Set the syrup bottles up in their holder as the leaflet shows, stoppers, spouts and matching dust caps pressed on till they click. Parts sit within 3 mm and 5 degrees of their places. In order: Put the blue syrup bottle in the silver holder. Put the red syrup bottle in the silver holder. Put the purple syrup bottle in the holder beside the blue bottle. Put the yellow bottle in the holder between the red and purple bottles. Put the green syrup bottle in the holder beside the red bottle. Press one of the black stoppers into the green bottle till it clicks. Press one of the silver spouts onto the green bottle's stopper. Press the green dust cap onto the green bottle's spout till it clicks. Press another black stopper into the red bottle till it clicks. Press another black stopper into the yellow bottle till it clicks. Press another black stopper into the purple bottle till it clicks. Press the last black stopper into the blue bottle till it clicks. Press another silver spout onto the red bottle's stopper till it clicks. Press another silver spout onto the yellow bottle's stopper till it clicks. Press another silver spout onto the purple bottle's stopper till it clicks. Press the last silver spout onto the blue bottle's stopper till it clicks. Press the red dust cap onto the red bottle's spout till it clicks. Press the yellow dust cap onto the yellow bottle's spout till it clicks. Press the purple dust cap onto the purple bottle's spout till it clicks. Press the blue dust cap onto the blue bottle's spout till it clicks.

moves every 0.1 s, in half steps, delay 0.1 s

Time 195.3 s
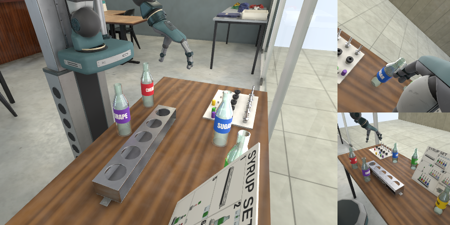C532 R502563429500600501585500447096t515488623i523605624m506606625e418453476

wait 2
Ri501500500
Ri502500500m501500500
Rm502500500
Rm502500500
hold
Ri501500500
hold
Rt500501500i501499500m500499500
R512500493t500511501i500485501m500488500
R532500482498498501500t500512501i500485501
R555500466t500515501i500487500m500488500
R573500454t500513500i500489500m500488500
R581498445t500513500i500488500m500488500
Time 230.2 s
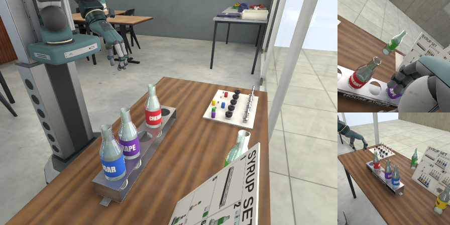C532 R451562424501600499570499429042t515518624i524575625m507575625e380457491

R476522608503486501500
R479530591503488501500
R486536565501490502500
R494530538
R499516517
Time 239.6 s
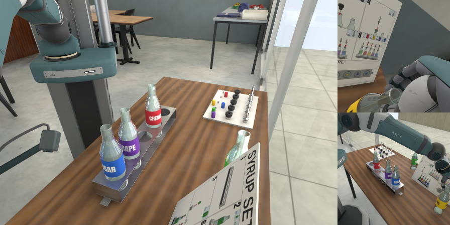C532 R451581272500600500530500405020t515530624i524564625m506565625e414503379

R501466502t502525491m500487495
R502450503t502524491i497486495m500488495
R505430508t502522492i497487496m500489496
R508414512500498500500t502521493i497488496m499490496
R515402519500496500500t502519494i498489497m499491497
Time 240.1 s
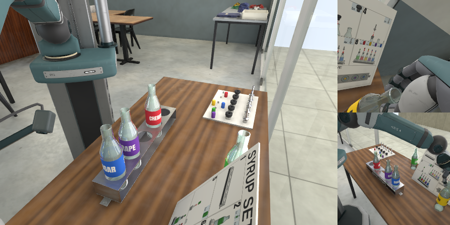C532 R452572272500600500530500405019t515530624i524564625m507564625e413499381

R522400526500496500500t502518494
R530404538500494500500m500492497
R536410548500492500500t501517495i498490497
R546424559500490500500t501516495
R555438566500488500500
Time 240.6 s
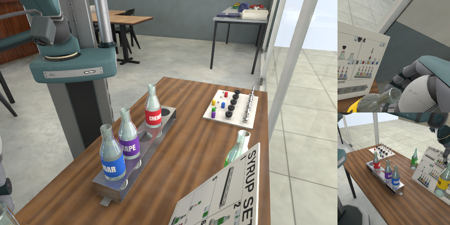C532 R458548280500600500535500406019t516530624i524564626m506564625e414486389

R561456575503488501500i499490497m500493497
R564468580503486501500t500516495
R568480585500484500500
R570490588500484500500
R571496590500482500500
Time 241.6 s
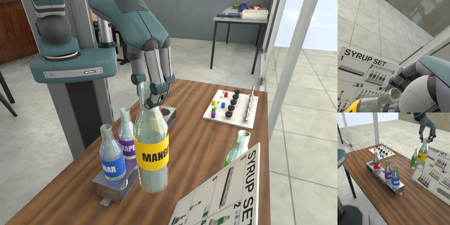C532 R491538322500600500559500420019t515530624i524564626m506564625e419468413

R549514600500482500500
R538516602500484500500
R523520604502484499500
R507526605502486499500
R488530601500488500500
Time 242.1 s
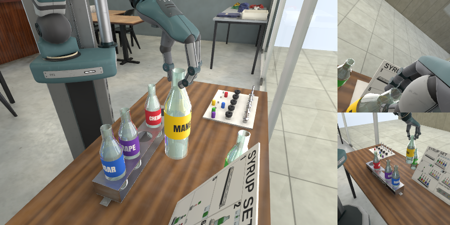C532 R502543347500600500571500430019t515530624i524564626m506564625e419463424

R470532596501490502500
R457536591501492502500
R446538586
R438540581502496499500
R432542575
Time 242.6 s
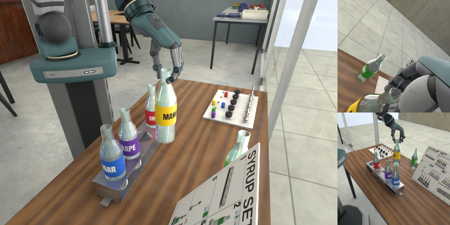C532 R493552371500600500577500436019t515530624i524564626m506564625e410456437

R436540566501498502500
R442538557501498502500
R454532547
R465526535
R478518521
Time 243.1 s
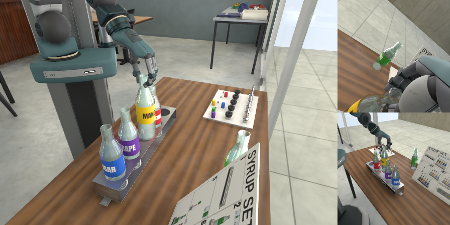C532 R478562387500600500578499437019t515530624i524564626m506564625e400453445

R487510513
R494504506501500502500
hold
hold
R500502500
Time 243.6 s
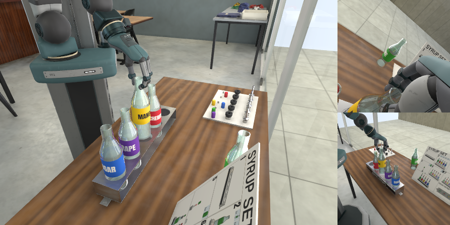C532 R474565391500600500578500437019t515530624i524564626m506564625e399453446

R501506502
R503508501500498500500
R503510501
R500516500
R498520501t502516495i498489496m500492497
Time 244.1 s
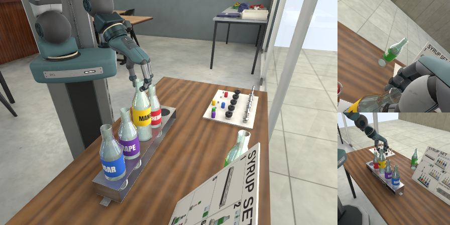C532 R475567391500600500579500438019t515530624i524564626m506564625e400453445

R500514500
hold
Rt502518495
Rm500492497
R500502500t502519494i498489497
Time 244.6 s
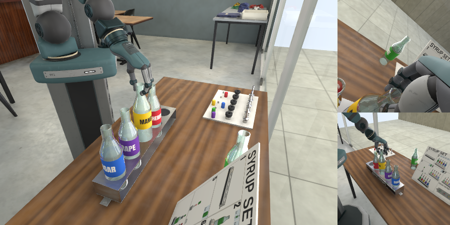C532 R475570391500600500579500438019t515530624i524564625m506564625e402454443

R498512501
R497522499
R497534499t502518495
R497538499
R496536501t501517495i498490497m500493497
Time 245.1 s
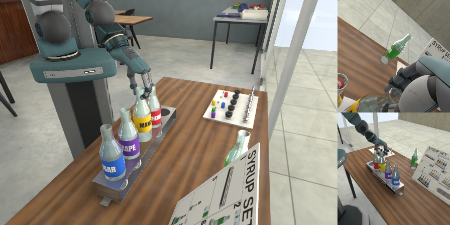C532 R475575391500600500578501438019t515530624i524564626m507564625e405455441

R497526499t501516495
R498514501t501515495i498491497
Rm500494498
R498500501500500500500
Rt502518495i498490497m499493498
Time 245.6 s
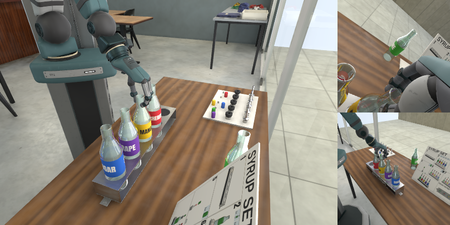C532 R474581391500600500578500438020t515529624i524564625m507564625e410456438

R500502500t501514496i499492498m499494498
Rt500505499i500497499m500498499
Rt500499500i500501500m501501500
Rt500497500i500503500m501503500
Rt500495500i500505500m500505500
Rt500489500i500512500m500512500
Rt500491500i500510500m500510500
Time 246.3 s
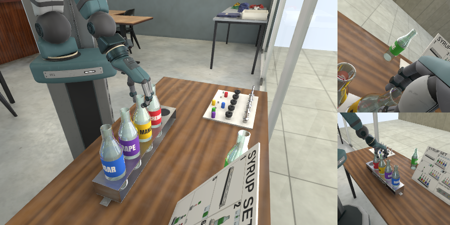C532 R474581391500600500578500438028t515525624i524568625m507568625e410456437

Rt500495500i500506500m500506500
hold
hold
R499494498
R499472498
R503446498
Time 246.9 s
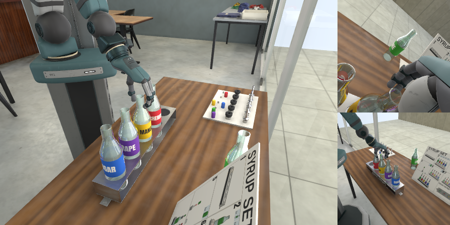C532 R474580391499600500578500438043t515518624i524576626m507576625e409456438

R518424488
R540418474
R564434456
R581456445500498500500
R591474438
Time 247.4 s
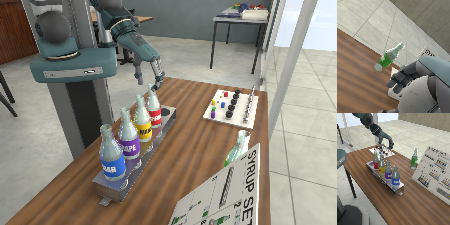C532 R484563384500600500579501438043t515518624i524576626m507576625e404454442

R594484436
R594490436
R595494438499498498500
R595498438
R594500436
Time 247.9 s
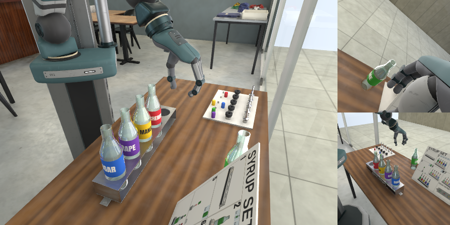C532 R508559368499600501580501439043t515518624i524576626m507576625e420461430

R593502437
R594506436499498498500
R593512437
R588520440
R567528453
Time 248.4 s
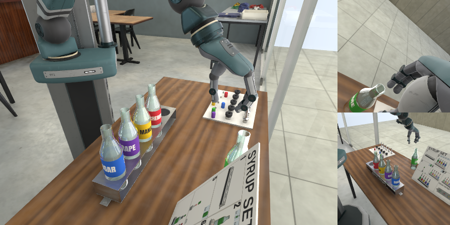C532 R532561351499600501580502440043t515518624i524576626m507576625e439477417

R545534470
R522524486
hold
hold
hold
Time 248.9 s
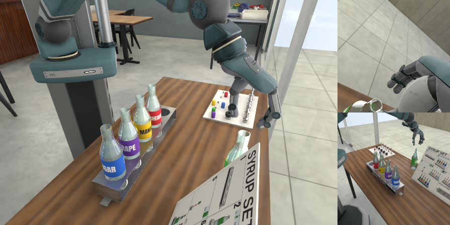C532 R540566346499600501580501440043t515518624i524576626m507576625e447489411

R499520498t500503500i500496500m500496500
R497542499t501508499m499497499
R497560499t500503500m500497500
R500560500t500508498i499496499m500497499
R500550500t500498501i500499500m500499501
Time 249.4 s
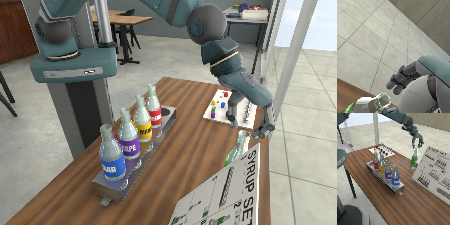C532 R540575346500600500580500440034t515523624i524572626m506573625e448491410

R498536501t500498500
R498518501
Ri500501500
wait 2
Rt500510501i500495500m500494500
hold
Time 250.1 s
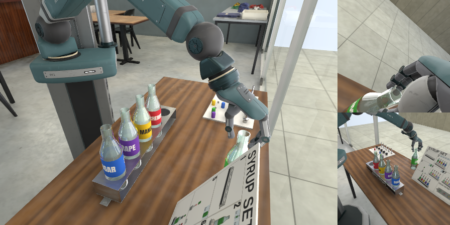C532 R540581346500600500580500440035t515522624i524572625m506572626e449494409

Rt500504500i500495500m500494500
Rt500504500i500495500m500494500
Rt500507498i500497499m500497499
Rt502520494i499492498m500493497
Rt503530488i498488496m499488494
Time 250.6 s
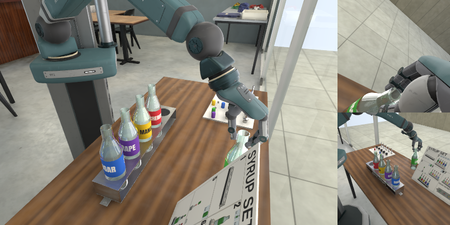C532 R540581346500600500580500440022t515528625i524566626m506565626e449494409

Rt503527490m499488495
R500496500t502524491
R498488501
R496476505t502522492i498489496m500489495
R494464513t502521493i498489497m500490496
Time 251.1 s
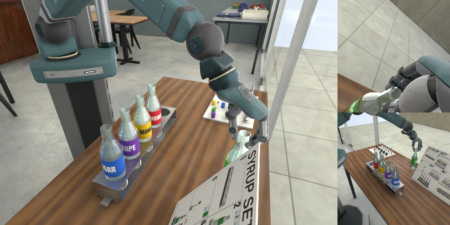C532 R540581346500600500580500440019t515532624i524566625m506565625e449494409

R490450525500498500500t502520493
R483442540500496500500i499490497
R476436554500494500500
R469440570500492500500t501519493m500491496
R466450582500492500500
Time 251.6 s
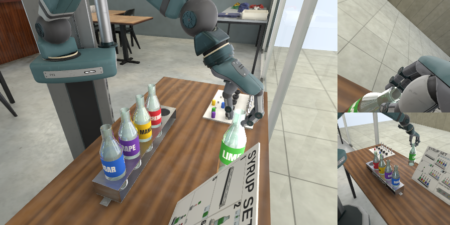C532 R537569354500600500582500442019t516532624i524566625m506565625e444483415

R460462593501490502500
R457474602501490502500
R456482605501488502500
R455488606501488502500t502521493i498490497m500490496
R455490606501486502500
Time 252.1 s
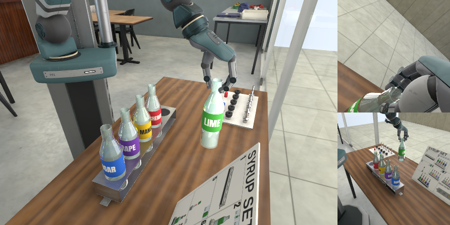C532 R526560377500600499586499450019t515531624i524566625m506565625e432467429

R452494606501486502500
R450494607501486502500
R445496603501486502500
R442496600501486502500
R438500595501486502500
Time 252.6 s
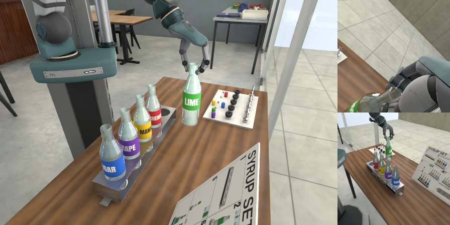C532 R513559403500600499592500461019t515531624i524566625m506565625e417458441

R434504589501488502500
R434510579503488501500
R438516569501490502500
R449520553501492502500
R461522540501494502500
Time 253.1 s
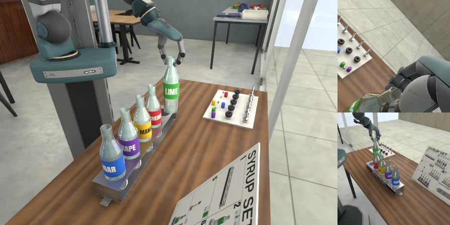C532 R497561424500600500596500471019t515531624i524566625m506565625e402453449

R473520528
R483514518500498500500
R491506508500498500500
R498502504
hold
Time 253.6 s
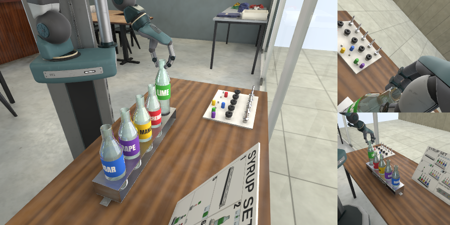C532 R490565430500600500597500475019t515531624i524566625m506565625e398453451

hold
hold
R498500501
hold
R498504501
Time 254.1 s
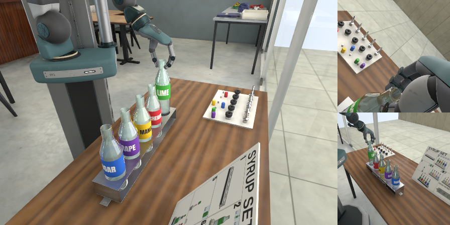C532 R490565431500600500597500475019t515531624i524566625m506565625e398453451

R497506502t501520493
R497508502
R498510501
R498516501
R498520501
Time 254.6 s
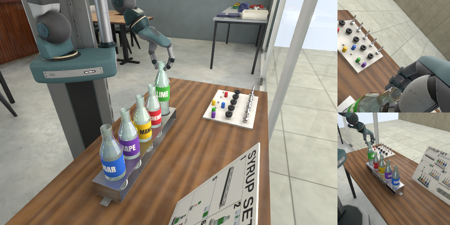C532 R489567431500600500597500475019t515531624i524566625m506565625e400453450

R497514499
hold
R500498500
hold
R500500500
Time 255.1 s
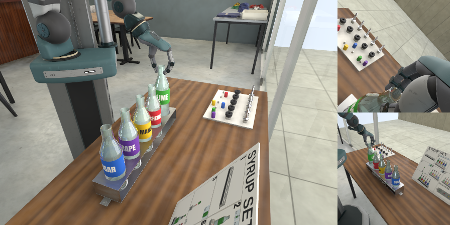C532 R489570431500600500597500475019t515531624i524566625m506565625e402453450

R500510500
R499522498
R499534498
R502538499
R500534500
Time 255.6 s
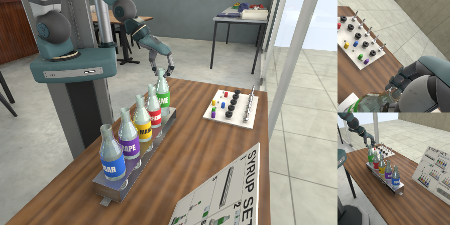C532 R489575431500600500597500475019t515531624i524566625m506565625e406454449

R500526500
R497514499
hold
hold
hold
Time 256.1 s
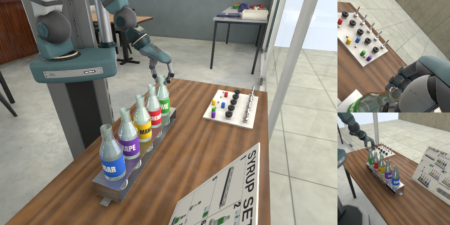C532 R489581431500600500597500475019t515531624i524566625m506565625e412455447

R500500500t501515495i498492497m500493497
Rt500505499i499497499m500497499
Rt500499500i500501500m500501500
Rt500497500i501503500m500503500
Rt500495500i500505500m500505500
Rt500490500i500509500m500509500
Ri500506500m500506500
Rt500495500i500502500
